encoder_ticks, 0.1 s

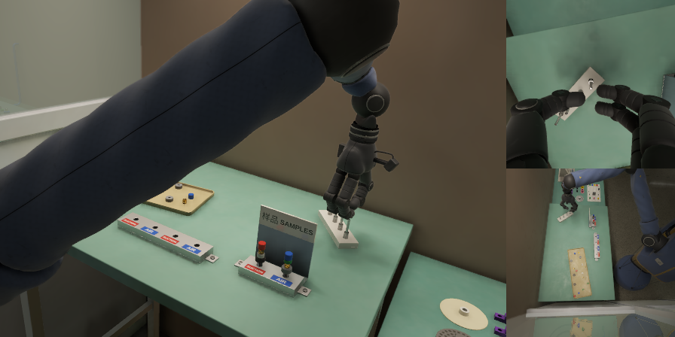R joints 18 132 -43 89 -71 40 -47, 325 -962 82, 0 0 -100, -51 86 0, 16, tips 0 -20 159, 15 18 160, -15 18 160. Torso joints 433. Base. Camera -394 -479 501, 88 -30 -37, -28 -95 9
2248,3550,1560,3060,1244,2499,1514,16,0,-20,159,15,18,160,-15,18,160,433,0,0,2048

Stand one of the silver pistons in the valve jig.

2250,3549,1559,3061,1246,2496,1516,16,0,-21,159,15,19,161,-15,19,161,433,0,0,2048
